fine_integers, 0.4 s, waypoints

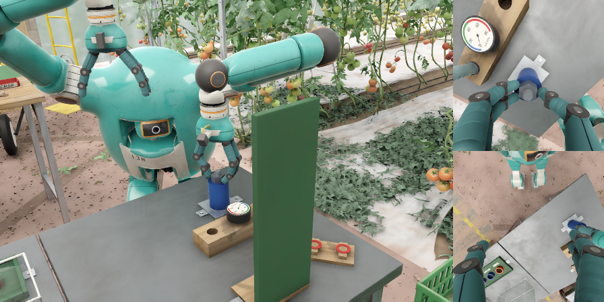R 371 -16 291, 0 0 -100, 0 100 0, 126, tips 0 -75 146, 12 74 147, -12 74 147. L 425 213 93, 0 0 -100, -38 -93 0, 29, tips 0 23 147, 12 -23 148, -12 -22 148. Base. Camera 1272 258 542, -91 -2 -42, -1 100 -4
37137,-1551,29071,-14,-31411,-12,12610,0,-7488,14559,1152,7361,14675,-1151,7361,14675,42506,21336,9301,30824,-6050,-18,2877,0,2330,14716,1152,-2265,14789,-1152,-2250,14782,0,0,0

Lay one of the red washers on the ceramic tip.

37156,-1548,29066,-14,-31409,-12,12610,0,-7487,14559,1152,7360,14675,-1151,7360,14675,42513,21344,9180,30817,-6049,-32,12610,0,7387,14550,1152,-7254,14731,-1151,-7143,14783,-1,-10,-2
